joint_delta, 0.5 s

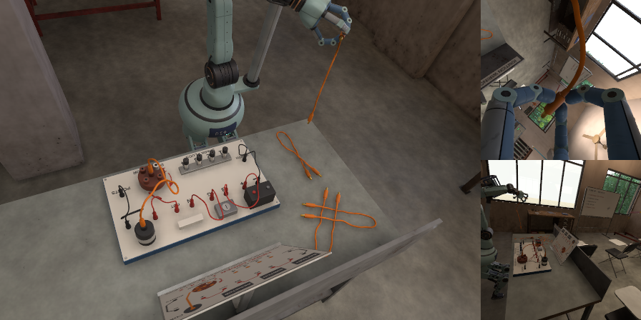R joints -4 -26 89 49 54 -59, 400 176 569, 67 66 -34, 16 32 93, 12, tips 0 -17 131, 12 7 131, -10 6 130. Torso joints 128. Base. Camera 1017 -499 1047, -52 33 -79, 42 90 10

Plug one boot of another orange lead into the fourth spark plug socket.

R505501499486487498488t501516488i491487491m501489496 B500500500
